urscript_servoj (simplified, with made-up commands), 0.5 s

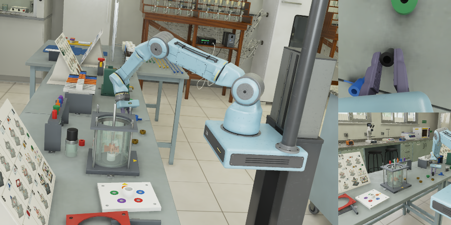R joints 31 69 -17 71 4 87 -17, 505 -323 811, -20 46 -87, 92 39 0, 19. Torso joints 566. Base. Camera 664 1474 1421, -19 -94 -29, -98 16 12
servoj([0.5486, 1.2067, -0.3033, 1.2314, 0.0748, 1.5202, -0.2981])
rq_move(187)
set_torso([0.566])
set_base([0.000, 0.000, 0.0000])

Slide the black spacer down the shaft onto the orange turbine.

servoj([0.5462, 1.1658, -0.3062, 1.2531, 0.0554, 1.5434, -0.3025])
rq_move(222)
